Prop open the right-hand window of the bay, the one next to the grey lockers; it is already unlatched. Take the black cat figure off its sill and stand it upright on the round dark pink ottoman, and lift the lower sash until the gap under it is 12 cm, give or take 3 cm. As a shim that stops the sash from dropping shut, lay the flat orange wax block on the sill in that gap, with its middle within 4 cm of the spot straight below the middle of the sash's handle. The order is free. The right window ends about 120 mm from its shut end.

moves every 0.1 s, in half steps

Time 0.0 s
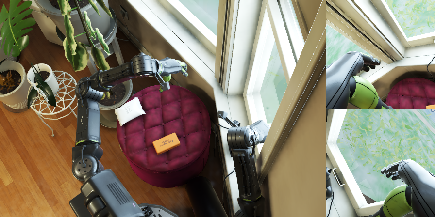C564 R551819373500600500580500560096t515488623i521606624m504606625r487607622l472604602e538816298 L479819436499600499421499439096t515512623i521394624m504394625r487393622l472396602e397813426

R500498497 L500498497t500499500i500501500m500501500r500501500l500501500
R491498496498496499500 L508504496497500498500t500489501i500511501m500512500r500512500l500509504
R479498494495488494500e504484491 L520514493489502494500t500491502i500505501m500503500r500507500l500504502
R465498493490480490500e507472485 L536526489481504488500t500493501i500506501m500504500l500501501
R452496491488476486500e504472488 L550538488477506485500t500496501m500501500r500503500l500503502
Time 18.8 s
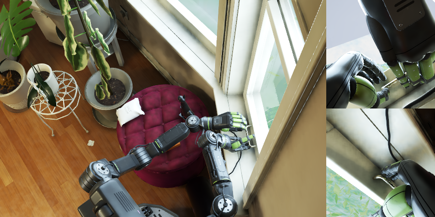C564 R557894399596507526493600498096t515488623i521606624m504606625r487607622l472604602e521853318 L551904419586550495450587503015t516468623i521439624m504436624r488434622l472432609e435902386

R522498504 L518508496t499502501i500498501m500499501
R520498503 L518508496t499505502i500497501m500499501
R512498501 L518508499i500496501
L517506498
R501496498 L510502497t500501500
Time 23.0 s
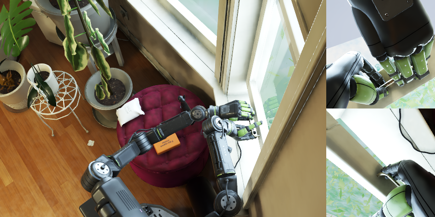C564 R561862400596509526491600496096t515488623i522605625m504601626r487603622l472604602e522836318 L558875419586550495450587502001t514465625i517452623m505445623r488447621l472445609e436891399

R503494502i494471505m501494500 L492494497e505500496
R506492502m501497500r502491502 L492494497e503498500
Ri495477503m500501500r502495501 Le503496502
R505484504i495479503m500504500r501498500
Ri496481502m499508499r501499500
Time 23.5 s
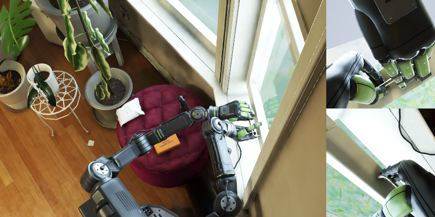C564 R561864399596509526492600496096t515488623i520600626m505599626r489598624l472604602e522838318 L558875418587549495451587502000t513463625i517451624m505444623r488447621l472445609e436891398

Ri496483502m499507499r501501500
Ri496483503m499505499r500503499
Ri496484503r500504499
Ri496486502r499506498
Ri496487502m500501500r499506499
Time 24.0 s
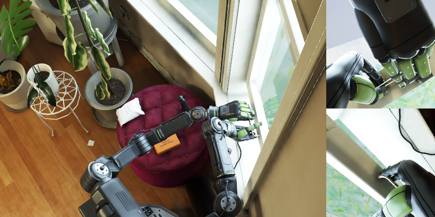C564 R561864399596509526492600496096t515488623i520601626m504606625r489603622l472604602e522838318 L558875418587549495451587502000t513463625i517451624m505444623r488447621l472445609e437891398

Ri496487502
Ri496487502
R504492505i496488502 L497502498t503480493i502508497m500501500e499496504
R502504504i496489502 L494506498t500498500i500501500m500501500
R493512502i497490502 L485506496t500502500i499498500m500498500r500498500l500498500
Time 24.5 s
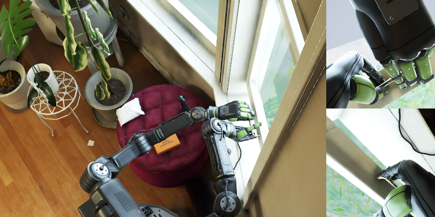C564 R560865399596508526492600497096t515488623i520597627m504606625r488607622l472604602e523838318 L557875418587549495452587503003t513464625i517449625m505444623r488447621l472445609e436891399

R477510497i497494501e502502497 L476508495t500504500i499497500m500496500r500495500l500495500
R459506494i497500499 L465512496t501509499i499489500m500490501r500489500l499489500
R448500488i499506498 L458514496t502523499i500480500m500484502r500479500l499481500
R441498482i501511497 L448512493t502530499i502467499m500471502r500473501l499474501
R430490477i503514497 L432502491500502503500t501534499i501466501m500464501r500466501l501468496
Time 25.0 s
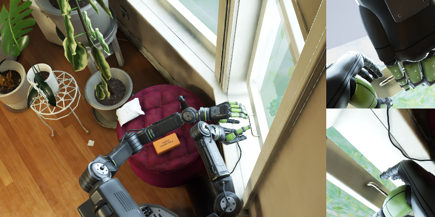C564 R548866397596507527493600499096t515488623i518595627m504606625r488607622l472604602e523839317 L546876418587549495451587503057t515490625i517420625m505417626r487421622l470419610e426894401

R422490471499500502500i504512497e500486497 L414500490505504504500t501521500i503470500m500475500r500477501l501475494
R422498461499496502500e506478492 L403504492512506504500t500513499i503484500m500486499r500484499l502485494
R430510449498494503500e515490484 L399516491520508507500t500505499i503493499r500491499
R445524440496490505500e525504474 L403530492527510511500l500497499
R454534435497488508500e530500467 L405538496533514510500
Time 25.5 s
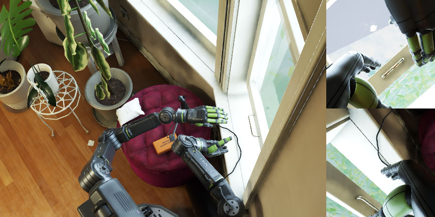C564 R529868385594510533491599496096t515488623i521605624m504606625r488607622l472604602e526836314 L520880416584555499447582520096t515509624i521399626m505397625r487397622l472398604e402895405

R459540431497488508500e528484466 L405542496534516511500
R461540432497488508500e524482468 L402540496534514511500
R461540432497488508500e522500471 L402540496534514511500
R461540432497488508500e519514475 L404542494536516512500
R461538435497488508500 L405542496537514511500
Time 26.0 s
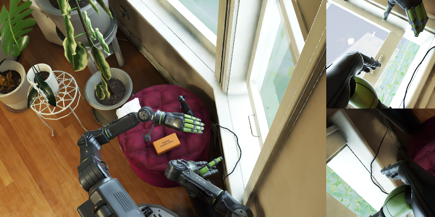C564 R518880368588517544485599493096t515488623i521605624m504606625r488607622l472604602e533835305 L494891415578562507444565552096t515509624i521400626m505397625r487397622l472399604e379893402

R466534442495488506500 L405542496536514509500
R472526454496492505500 L404542497534514511500
R483516469498496503500e505496494 L404542497534514511500
R494506485e501488498 L404544497536514512500
R500500497500500500500 L402544496536514512500
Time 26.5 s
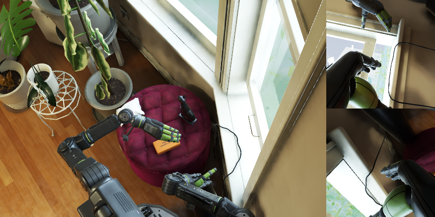C564 R513885359585521549482598490096t515488623i521605624m504606625r488607622l472604602e535837302 L467902415574565518447539576096t515509624i521400626m505397625r487397622l472399604e358888393

L404544497534514511500
R501500498 L407550500534514511500e447488447
L412560503534514511500e456490449
R501498498 L426574504533512510500e468500453
L450590510528510509500e487510465
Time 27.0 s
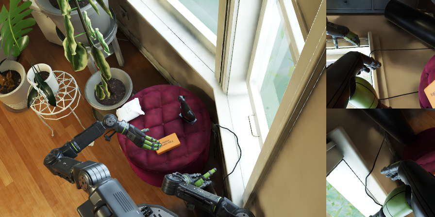C564 R513885359585521549482598490096t515488623i521605624m504606625r488607622l472604602e535837302 L445918415571564529456509589096t515509624i521400626m505397625r487397622l472399604e346886379

L475596516521508509500
L501594518512504507500
L516582515506502505500
L520560510
L515534507
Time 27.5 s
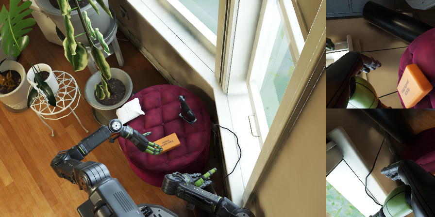C564 R513885359585521549482598490096t515488623i521605624m504606625r488607622l472604602e535837302 L446939419570564532459500591096t515509624i521400626m505397625r487397622l472399604e351893378

L508514503
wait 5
R502500501 L502498501
hold
hold
hold
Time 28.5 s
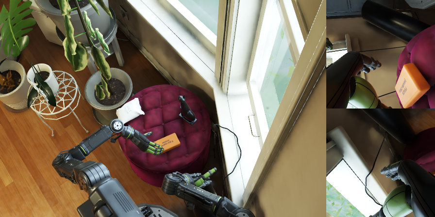C564 R513885360585521549482598490096t515488623i521605624m504606625r488607622l472604602e535837302 L447940419570565532459500591096t515509624i521400626m505397625r487397622l472399604e353894379

L508516503t500496501i500498499r500504500l500501501
L515536507t500490502i501500500m500502500
L520546507501500498500t500497501m500504500r500503500
L518544509t500494501i500498499m500502500
L517538508t500489501i500502500m500503500
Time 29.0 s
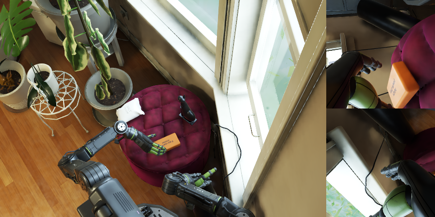C564 R513885360585521549482598490096t515488623i521605624m504606625r488607622l472604602e535837302 L450949421570564532459500591087t515503625i521402627m505400625r487400622l472401605e358899379

L514532505t500501500i500496499m499501500
L514528505t500497500i500497499m500503500
L514526505t500509499i500493498m500499500
L514524505i500499499m500499500
L512522504t500506499i500500499
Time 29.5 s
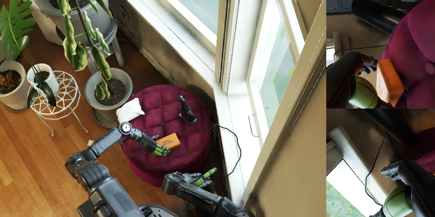C564 R513885360585521549482598490096t515488623i521605624m504606625r488607622l472604602e535837302 L454958423570564532459500591089t515504625i521399626m504401625r487400622l472401605e365903380

L507512500
hold
L500498500
hold
Lt500496500i500506500m500505500r500505500l500502501
hold
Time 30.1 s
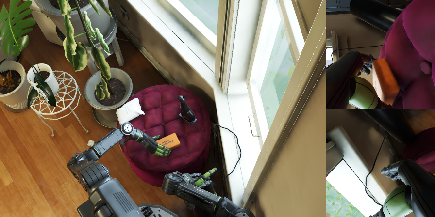C564 R513885360585521549482598490096t515488623i521605624m504606625r488607622l472604602e535837302 L454960423570564532459500591085t515503625i521404625m504403625r487403622l472401605e366903380

Li500506500m500505500
Lt500497499i500506500m500505500r500505500l500502501
Li500506500m500505500
Lt500496500i500506500m500505500r500505500l500502501
Lt500494500i500501500m500505500r500505500l500503501
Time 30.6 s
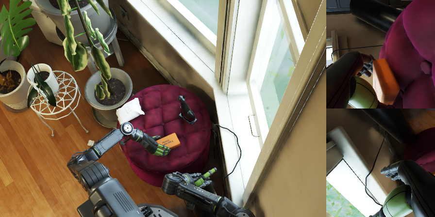C564 R513885360585521549482598490096t515488623i521605624m504606625r488607622l472604602e535837302 L454960423570564532459500591072t515498624i521412625m504411625r488410622l472404607e366903380

Lt500494500m500505500r500505500l500504502
Lt500495500m500505500r500505500
Lt500499500i500501500m500501500r500505500l500509502
Lt501488500i500508500m500503499
Lt501474498i500514500m500507499
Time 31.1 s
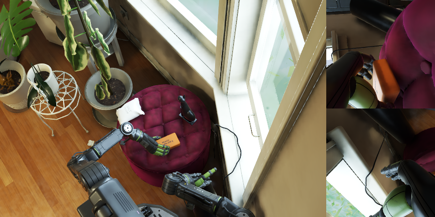C564 R513885360585521549482598490096t515488623i521605624m504606625r488607622l472604602e535837302 L454960423570564532459500591066t515494624i521413625m504412625r488417622l472415610e366903380

L500494500t502465495i500518499m500510499
L500480500e490490510
L501462498t502467494i499521498m500513498r500502500l500502500
L500446497
L500436497
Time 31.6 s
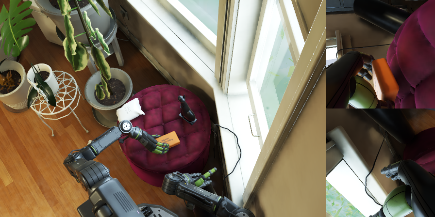C564 R513885360585521549482598489096t515488623i521605624m504606625r488607622l472604602e535837302 L454951423570564532459500591064t516491625i521412625m504412625r488419622l472417610e363901382

L500444497
L500460497
L501478498
hold
hold
Lt500467494
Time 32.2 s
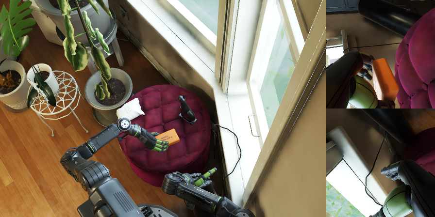C564 R513885360585521549482598490096t515488623i521605624m504606625r488607622l472604602e535837302 L454945423570564532459500591064t516491625i521412625m504412625r488419622l472418610e360898383

L500494497
L499474494500502500500
L500450490500504500500
L501424486500504500500
L502404481500504500500
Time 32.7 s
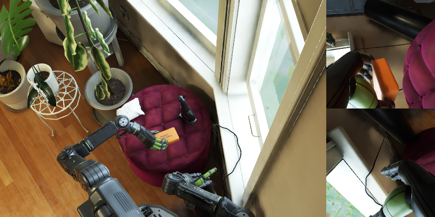C564 R513885360585521549482598489096t515488623i521605624m504606625r488607622l472604602e535837302 L455935422570564530460500592064t516491625i521412625m504412625r488419622l472418610e357894385

L509396479500506500500e481460528
L523396477500508500500e494462538
L542406474500508500500e513470545
L562418475500508500500e532476554
R501500498 L579440475500508500500t499468494
